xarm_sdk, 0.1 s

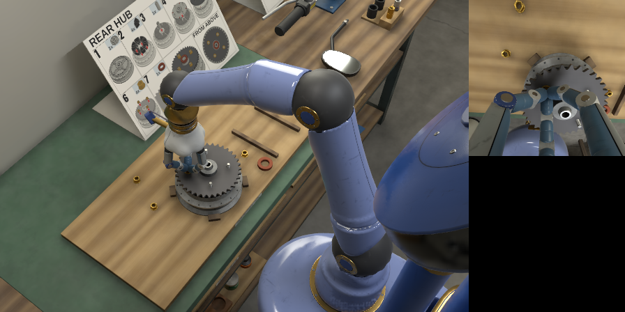R 486 26 115, 0 0 -100, -39 -92 0, 1, tips 0 -7 143, 8 4 144, -8 4 144. Camera -63 538 1157, 37 -46 -80, -77 -63 0
arm.set_servo_cartesian([485.9, 26.1, 114.9, 179.8, 0.1, -22.8])
arm.set_gripper_position(5)
arm.move_thumb(0.0, -7.5, 143.3)
arm.move_index(8.4, 3.5, 144.2)
arm.move_middle(-7.7, 4.2, 144.5)

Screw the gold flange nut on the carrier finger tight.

arm.set_servo_cartesian([484.3, 17.2, 133.9, 180.0, 0.3, -16.7])
arm.set_gripper_position(96)
arm.move_thumb(0.0, -18.5, 146.3)
arm.move_index(15.3, 9.0, 146.2)
arm.move_middle(-15.7, 8.7, 146.5)
